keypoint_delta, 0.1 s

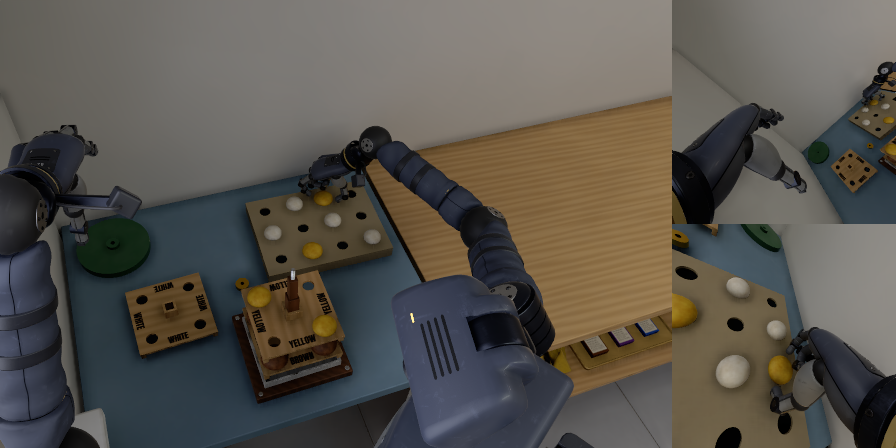R 46 1163 1056, 0 100 0, -98 0 19, 38, tips 15 10 114, 15 83 115, 6 44 74, -10 40 66, -21 39 59. L -272 605 541, -4 94 33, 10 34 -94, 96, tips 15 12 123, 21 -106 124, 4 -106 125, -13 -107 122, -28 -104 102. Base. Camera 1199, 5 77 64, 100 -7 0

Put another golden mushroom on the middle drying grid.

R500506499495500502504500500t500501498i500498497m500500499r500500500l500500500 L500500500
